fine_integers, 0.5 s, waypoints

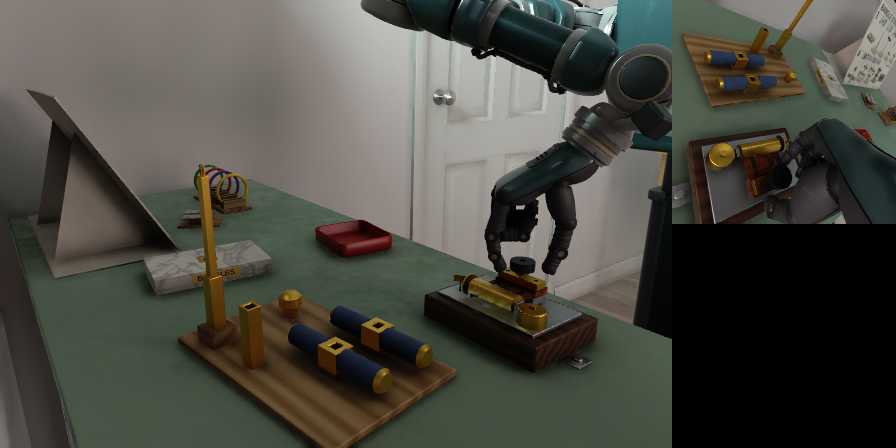R 400 7 918, 0 1 -100, 68 -73 0, 23, tips 15 20 124, 15 73 125, 6 43 73, -10 40 65, -21 39 58. Base. Camera 905 354 1143, -55 -79 -29, -82 58 -2
40010,730,91826,-29173,-11511,-77,2302,1486,2036,12437,1535,7333,12538,616,4345,7294,-1012,4040,6458,-2125,3881,5788,0,0,0

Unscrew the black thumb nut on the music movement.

39969,901,91915,-30830,6029,-38,2318,1450,1997,12438,1532,7316,12534,614,4371,7366,-1020,4049,6524,-2074,3905,5844,-5,0,0
